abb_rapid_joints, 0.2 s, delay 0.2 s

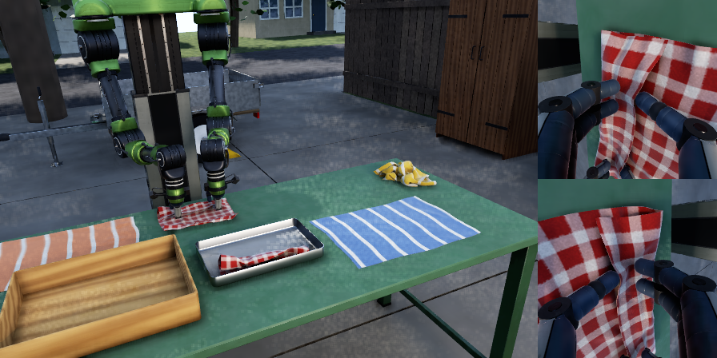R joints -18 15 86 -3 -97 -160, 460 -78 30, -59 0 -81, -81 5 58, 16, tips 0 -17 145, 12 16 146, -12 16 146. L joints -19 17 84 -1 -96 -161, 469 61 32, -58 0 -81, 81 0 -58, 16, tips 0 17 145, 12 -16 146, -12 -16 147. Torso joints 638. Base. Camera 1791 -231 673, -86 33 -39, 38 92 -5
T_ROB_R: MoveAbsJ [-18.0,14.5,86.3,-3.0,-97.3,-160.2], vmax, fine, tool0;
T_ROB_R: g_MoveTo 15.6;
T_ROB_R: Set_thumb [0.0,-16.8,145.4];
T_ROB_R: Set_index [11.5,15.8,146.5];
T_ROB_R: Set_middle [-11.5,15.8,146.4];
T_ROB_L: MoveAbsJ [-19.2,16.6,83.8,-1.5,-96.3,-161.0], vmax, fine, tool0;
T_ROB_L: g_MoveTo 15.8;
T_ROB_L: Set_thumb [0.0,17.0,145.3];
T_ROB_L: Set_index [11.5,-15.9,146.4];
T_ROB_L: Set_middle [-11.5,-16.0,146.7];
Set_torso [637.5];
Set_base [0.0,0.0,0.0];

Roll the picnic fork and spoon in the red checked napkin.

T_ROB_R: MoveAbsJ [-17.9,15.0,88.2,-4.0,-96.1,-160.4], vmax, fine, tool0;
T_ROB_R: g_MoveTo 19.9;
T_ROB_R: Set_thumb [0.0,-19.1,145.4];
T_ROB_R: Set_index [11.5,18.1,146.5];
T_ROB_R: Set_middle [-11.5,17.9,146.4];
T_ROB_L: MoveAbsJ [-19.1,17.1,85.4,-2.8,-95.0,-161.3], vmax, fine, tool0;
T_ROB_L: g_MoveTo 20.3;
T_ROB_L: Set_thumb [0.0,19.2,145.3];
T_ROB_L: Set_index [11.5,-18.3,146.5];
T_ROB_L: Set_middle [-11.5,-18.2,146.7];
Set_base [-0.2,-0.1,0.0];
